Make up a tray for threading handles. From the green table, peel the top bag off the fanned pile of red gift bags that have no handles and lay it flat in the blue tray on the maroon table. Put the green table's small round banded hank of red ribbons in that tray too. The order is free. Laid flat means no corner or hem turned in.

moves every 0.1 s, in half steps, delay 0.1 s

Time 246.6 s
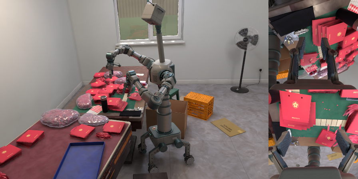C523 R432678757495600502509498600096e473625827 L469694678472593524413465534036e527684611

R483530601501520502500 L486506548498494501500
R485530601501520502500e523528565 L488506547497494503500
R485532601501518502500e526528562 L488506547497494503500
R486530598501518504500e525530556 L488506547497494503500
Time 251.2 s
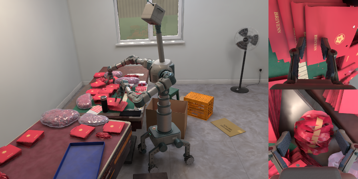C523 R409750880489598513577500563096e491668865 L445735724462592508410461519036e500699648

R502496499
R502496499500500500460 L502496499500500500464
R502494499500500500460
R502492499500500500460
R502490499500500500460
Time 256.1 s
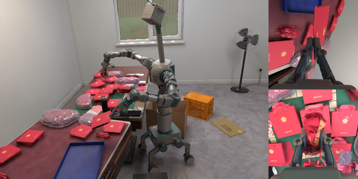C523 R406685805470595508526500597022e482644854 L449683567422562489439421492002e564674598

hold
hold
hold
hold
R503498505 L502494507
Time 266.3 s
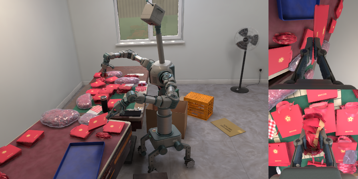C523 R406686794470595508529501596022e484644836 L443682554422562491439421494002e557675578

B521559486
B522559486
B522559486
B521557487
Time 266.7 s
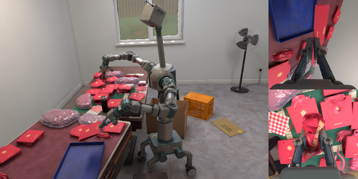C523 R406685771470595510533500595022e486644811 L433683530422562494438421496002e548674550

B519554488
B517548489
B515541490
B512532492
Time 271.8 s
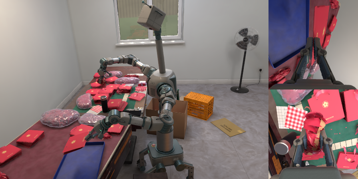C523 R405686747471595511537500593022e486644786 L419683505421562498438421499002e537674522

L483586502500496506500
L477604501500496508500
R502496500 L479602501500494506500
L481598503500494506500
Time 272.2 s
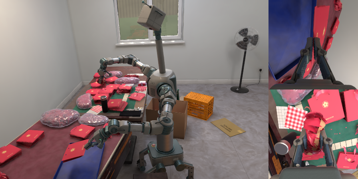C523 R405686747471595511537500593022e486644786 L414704505419559496441419497002e537681523

L483594504500496506500
L489578501500496498500
L496560501500498490500
L502546500499498485500e475506508
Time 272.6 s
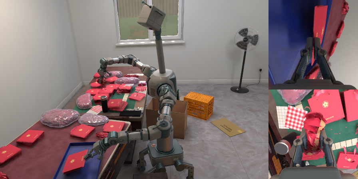C523 R405686747471595511537500593022e487644786 L411722505420560494440420495002e534687525

L504538501499500485500e475504508
L504520501500500490500
hold
L503496503
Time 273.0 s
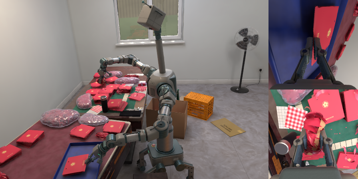C523 R405686747471595511537500593022e487644786 L412728505425566494435424495002e531688525

hold
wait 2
L502496500
L502496499
hold
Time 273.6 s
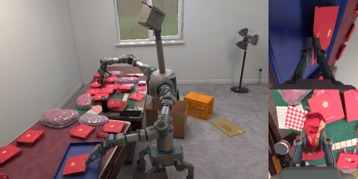C523 R405686747471595511537500593022e487644786 L412728504425566494435425495002e531688525

hold
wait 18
L504496501500500500530
L506496501
L506496501
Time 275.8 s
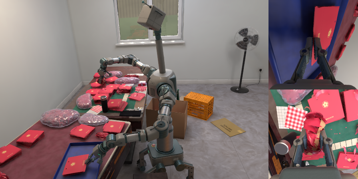C523 R405686747471595511537500593022e487644786 L412728504425566494435425495013e532688525

L505496503
L505496503
L510494502
L522490503
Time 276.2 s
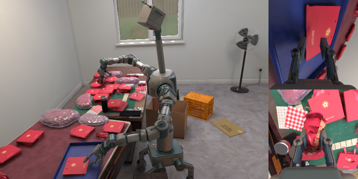C523 R405686747471595512537500593022e487644786 L413728505425566494435425495032e533687525

L534484504
L546466505
L554446505
L554432505
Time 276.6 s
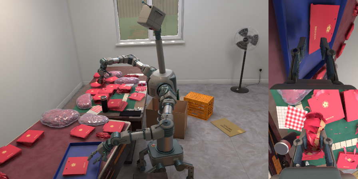C523 R405686747471595511537500593022e487644786 L422722505425565494435424495032e543681522

L552424505
L546412505
L540402504
L538398503
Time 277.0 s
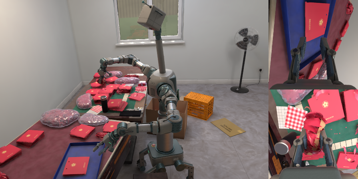C523 R405686747471595512537500593022e486644786 L432703506425565493435424495032e553672520

L534404504
L522436503
hold
hold
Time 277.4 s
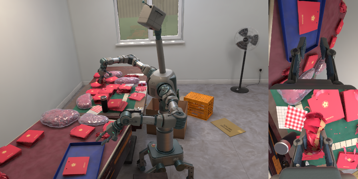C523 R405686747471595511537500593022e486644786 L437691506425565494435424495032e557669520

hold
hold
hold
hold
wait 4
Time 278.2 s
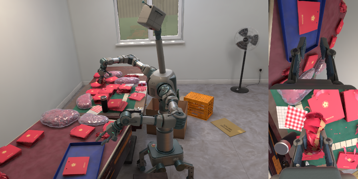C523 R405686747471595512537500593022e486644786 L437691506425566494435424495032e557669520

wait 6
B500501502
B499500508
B498499516
B498498524
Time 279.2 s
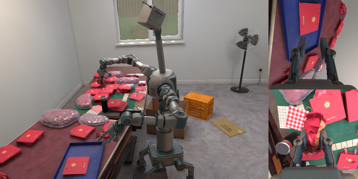C523 R403686743471595511535500594022e484644784 L441691503425566492435425493032e561669520

L503494503 B497497532
B496497540
R501498502 B495496547
B495496554
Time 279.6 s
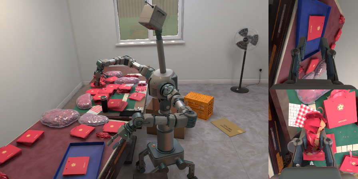C523 R396686726470595507524500597022e472644776 L462691493426566483436424485032e579669523

B494495560
B493495566
B493494570
B493494574
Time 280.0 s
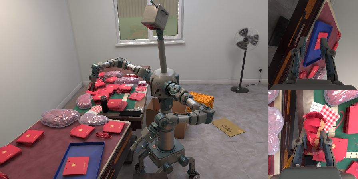C523 R390686696469595501504500600022e453644760 L501691480431565469440424473032e609669533

B493494578
B492494579
B492493581
B492493581
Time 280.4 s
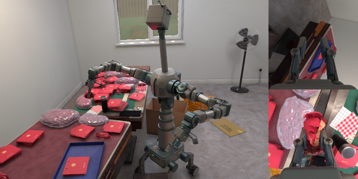C523 R390686658470595494480500598022e436644736 L550691475440565453449424459032e642669553

B493493581
R499498504498500501500 B493494580
B492494578
B492494574
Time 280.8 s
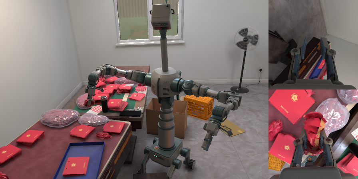C523 R399686621472595486456500590022e425644707 L599691483454565440460424448032e670669581

B493494570
B494495566
B494495561
B495496554
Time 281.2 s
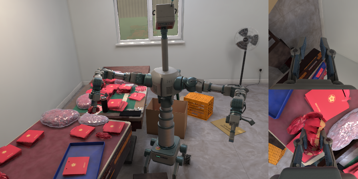C523 R414686592475595481439500579022e422644683 L638691498467565432472424441032e687669608

B496496547
B496497541
B496497533
B497498525
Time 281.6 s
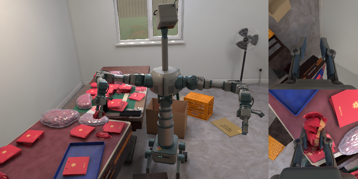C523 R426686577478595478429500571022e422644667 L660691512476565428480424438032e694669627

B499499517
B500500508
hold
R500498502
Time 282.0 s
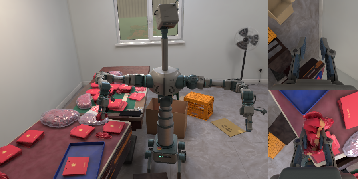C523 R429686573478595477427500568022e422644663 L665691515478566428482424437032e696669632

hold
hold
hold
hold
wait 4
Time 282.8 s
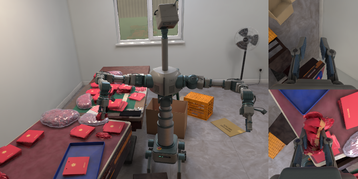C523 R429686573478595477427500568022e422644663 L665691515478566428481424437032e696669632

hold
hold
hold
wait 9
R482526473
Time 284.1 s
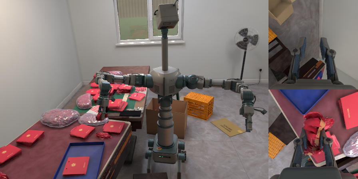C523 R429686573478595477427500568022e422644663 L665691515478566428481424437032e696669632

R467552442
R462566431
R460564428498498500500
R461564433
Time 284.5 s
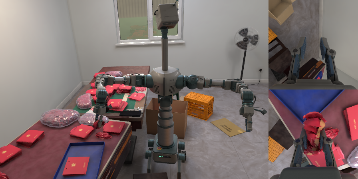C523 R422699558479595478427500568022e426648651 L665691515478566428481425437032e696669632

R463564435
R467572442
R472578454
R482580473
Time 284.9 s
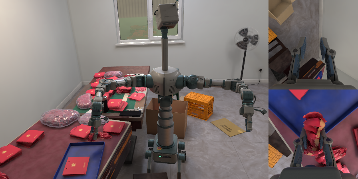C523 R415715545479595478426500568022e433656637 L665691515478566428481425437032e696669632

R491574487
R497560497e511524480
R498544501498500500500e509516488
R499520504e504512491
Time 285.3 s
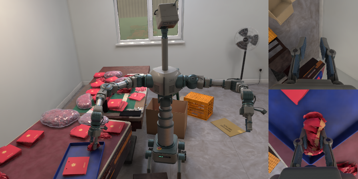C523 R413729543479595477426500568022e435662634 L665690515478565428481424437032e696668632

Re501510494
R500496502
hold
hold
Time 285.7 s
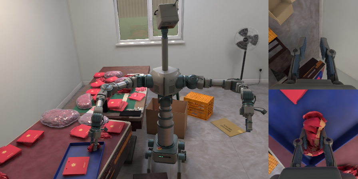C523 R414730543479595477427500568023e434662634 L665691515478565428481424437032e696668632

hold
hold
hold
hold
R499500504500498500540
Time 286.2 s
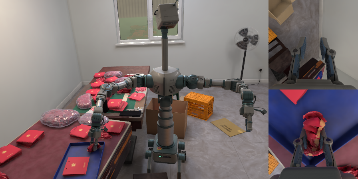C523 R414730543479595476427501568023e434662634 L665691515478565428481424437032e696668632

R499502504502498500540
R499502504504500499540
R500502502502500499540
R500502502502498500535
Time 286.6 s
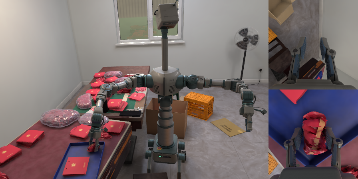C523 R414731543479595477427501568062e434663634 L665691515478566428481424437032e696668632

hold
hold
R501492504
R501474504
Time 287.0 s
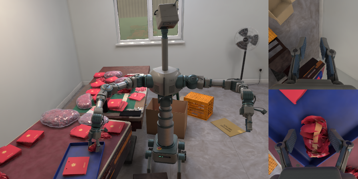C523 R414731543479595477426500568093e434663634 L665691515478566428481424437032e696668632

R499456504
R501446504
R504442509
R511432515
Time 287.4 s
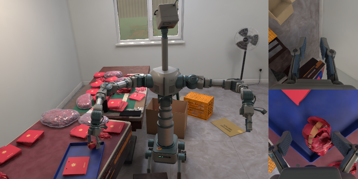C523 R414722543479595476426501568093e433658636 L665691515478565428481424437032e696668632

R516418520
R517412523
R517420523
R511450515
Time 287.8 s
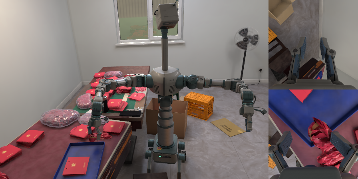C523 R417705547479595476426501568092e431650641 L665691515478565428481424437032e696668632

R502484507
hold
hold
hold
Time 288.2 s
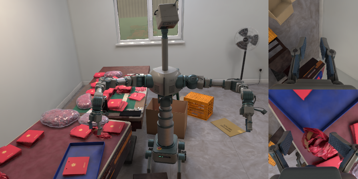C523 R418701548479595477426501568091e431650641 L665691515478566428481424437032e696669632

R499496504
hold
hold
hold
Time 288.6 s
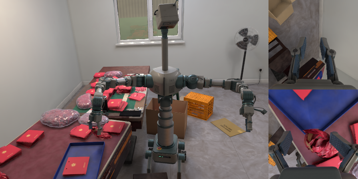C523 R418701548479595477426501568092e431649641 L665691515478565428481424437032e696668632

hold
hold
hold
hold
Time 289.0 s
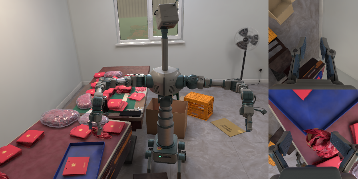C523 R418701548479595477426500568093e431649641 L665691515478565428481424437032e696668632

hold
R484528480502496500500
R472560456502492500500
R466576446502488500500
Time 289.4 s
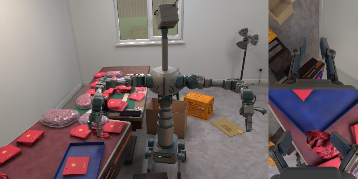C523 R416705544480595477425500567092e434653635 L665690516478565428482424437032e696668632

R467574449500488500500
R473568458500492500500
R480560472500494502500
R489552487
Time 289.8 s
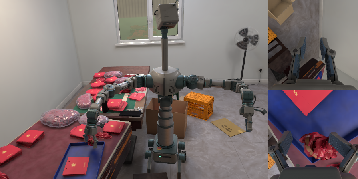C523 R410721533482595475421501562091e445665622 L665691515478566428481424437032e696668632

R496546499
R501542504501498502500
R500540508
R493530513
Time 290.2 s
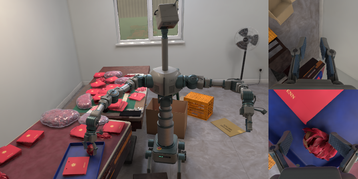C523 R409732532482595475420501561091e449671619 L665691515478565428481424437032e696668632

R487518517
R482506522
R477502525
R477494525
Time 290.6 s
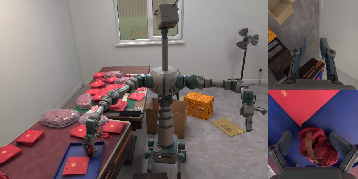C523 R406735534482595475420501561091e446672622 L665691516478565428482424437032e696668632

R484484523
R495462521
R503442521
R505436520
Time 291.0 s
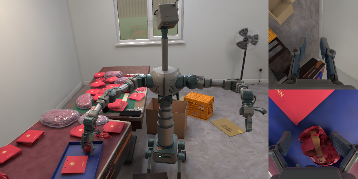C523 R403730538482595475421501561092e439667628 L665691515478566428481424437032e696668632

R506442518
R505464512
hold
hold
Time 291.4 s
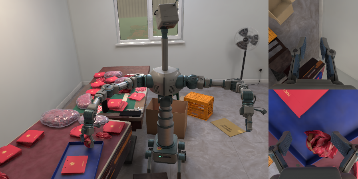C523 R404720540481595475421501561093e437662631 L665691515478565428481424437032e696668632

hold
hold
hold
R500496506
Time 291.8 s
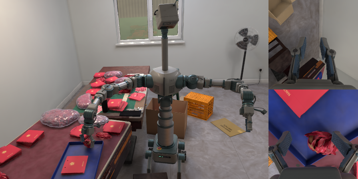C523 R404721540481595475421501561094e437662631 L665691515478566428481424437032e696668632

R502496507
hold
R501496504
hold
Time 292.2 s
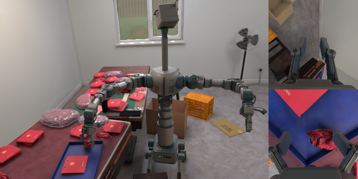C523 R404720541481595475421501561095e436662632 L665691515478565428481424437032e696668632

hold
hold
hold
hold
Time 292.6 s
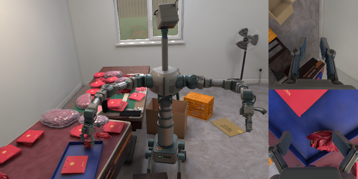C523 R404720540481595475421501561095e436662632 L665691515478566428481424437032e696668632

hold
hold
hold
hold
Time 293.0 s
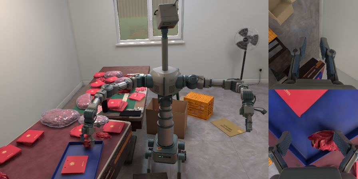C523 R404720540481595475421500561095e436662632 L665691515478566428481424437032e696668632

hold
hold
hold
hold
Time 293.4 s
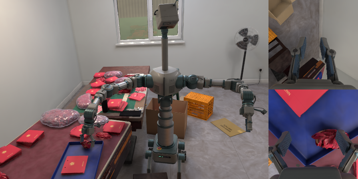C523 R404720540481595475420500561096e436662632 L665691515478566428481424437032e696668632

hold
hold
hold
hold
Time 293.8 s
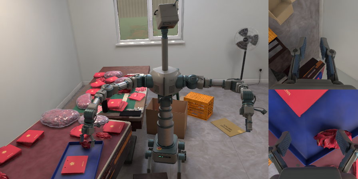C523 R404720540481595475420500561096e436662632 L665691515478566428481424437032e696668632

hold
hold
hold
hold
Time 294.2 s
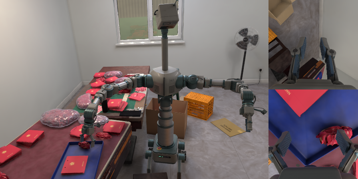C523 R404720541482595475420500560096e436662631 L665691515478566428481424437032e696668632

hold
hold
hold
hold
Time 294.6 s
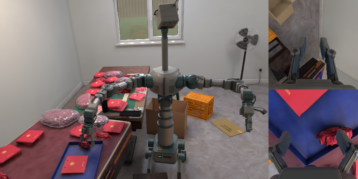C523 R404720541482595476420500560096e437662631 L665691515478566428481424437032e696668632

hold
hold
hold
hold
